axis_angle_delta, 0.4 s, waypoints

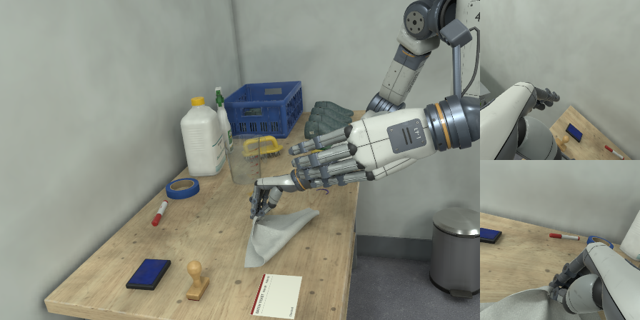R 454 -358 56, 54 -9 -84, 44 -82 37, 0, tips 14 41 124, 21 50 126, 2 47 125, -13 47 122, -28 49 109. L 508 24 364, 11 -92 -37, -99 -11 -3, 96, tips 15 12 123, 21 -106 124, 4 -106 125, -13 -107 122, -28 -104 102. Camera 849 467 568, -38 -85 -36, -89 45 -12

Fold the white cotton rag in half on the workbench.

right position: 3.0 2.6 -0.4; rotation: -0.37 0.23 0.90 17.4; gripper: 0.0; thumb: 0.7 4.2 -2.5; index: -0.3 -2.6 -1.4; middle: 0.3 -1.2 -0.7; ring: 0.0 0.0 0.0; little: 0.0 0.0 0.0
left position: 0.0 0.0 0.0
